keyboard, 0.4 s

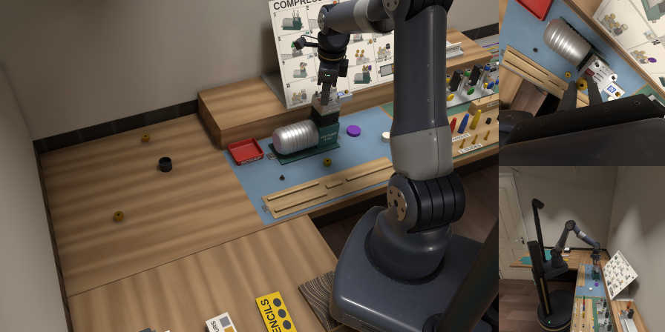R 204 780 1041, 0 100 0, 20 0 98, 21. Base. Camera 964, 0 71 71, 100 -1 0

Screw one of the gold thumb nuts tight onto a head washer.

> e51 x21
